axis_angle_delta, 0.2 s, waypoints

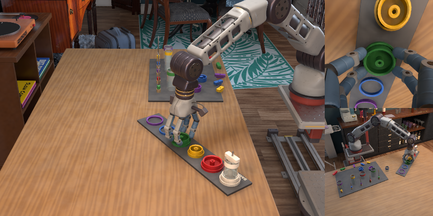R 869 422 32, 3 0 -100, 66 75 1, 41, tips 19 -27 146, 18 30 146, -18 31 147, -18 -29 146. Base. Camera 943 1577 772, -1 -88 -48, -100 0 1

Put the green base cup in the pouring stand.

position: 0.0 -0.5 1.5; rotation: 0.59 -0.80 0.10 0.1; gripper: 6.1; thumb: -0.1 -1.3 0.0; index: 0.0 1.0 0.0; middle: 0.0 1.0 0.0; ring: 0.0 -1.1 0.0
base: 0.0 0.1 0.0
